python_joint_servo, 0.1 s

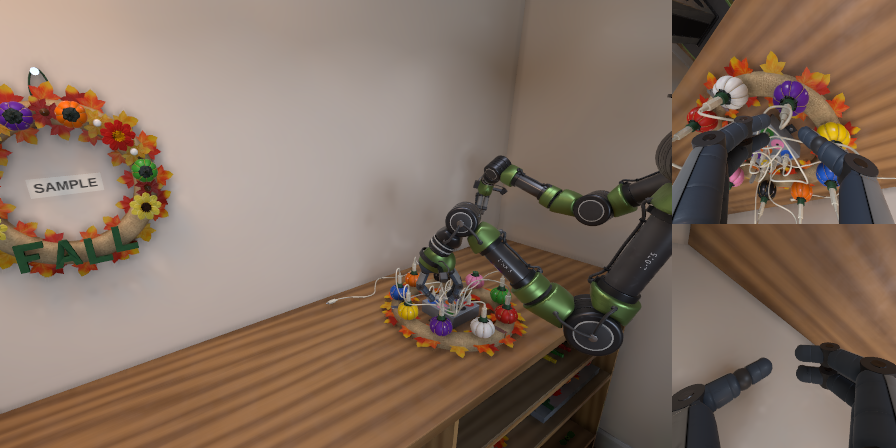R joints -6 47 64 -33 -71 -125, 822 -198 196, 27 0 -96, -68 70 -19, 22, tips 0 -20 129, 12 19 130, -12 19 130. L joints 28 11 122 -3 -100 -157, 475 401 144, 1 -23 -97, 66 73 -16, 30, tips 0 24 146, 12 -23 147, -12 -23 147. Torso joints 613. Base. Camera -89 1071 630, 81 -50 -31, -53 -85 -3
right.servo_j([-0.112, 0.827, 1.121, -0.582, -1.236, -2.188])
right.gripper.move(0.022)
right.move_thumb(0.000, -0.020, 0.129)
right.move_index(0.012, 0.019, 0.130)
right.move_middle(-0.012, 0.019, 0.130)
left.servo_j([0.484, 0.185, 2.121, -0.059, -1.751, -2.745])
left.gripper.move(0.030)
left.move_thumb(0.000, 0.024, 0.146)
left.move_index(0.012, -0.023, 0.147)
left.move_middle(-0.012, -0.023, 0.147)
torso.move(0.613)
base.move(0.000, 0.000, 0.000)

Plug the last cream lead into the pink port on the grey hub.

right.servo_j([-0.112, 0.827, 1.120, -0.581, -1.235, -2.188])
right.move_thumb(0.000, -0.021, 0.129)
left.servo_j([0.481, 0.316, 2.126, -0.062, -1.888, -2.752])
left.move_middle(-0.012, -0.023, 0.146)
